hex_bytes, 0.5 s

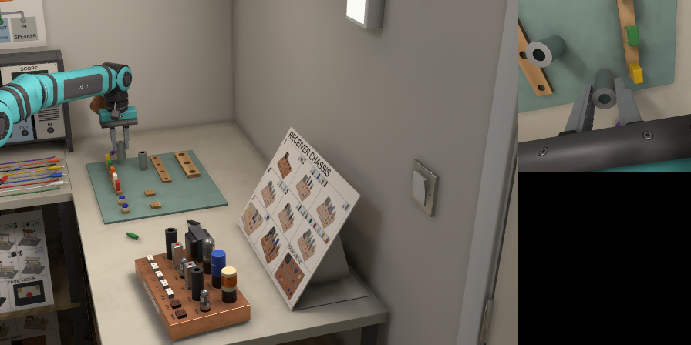R -432 875 2075, 0 100 0, -94 0 -33, 25. Base. Camera 948, 0 42 91, 100 0 0

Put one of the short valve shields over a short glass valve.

D1D7D85DD7F78017E1FFF800800800
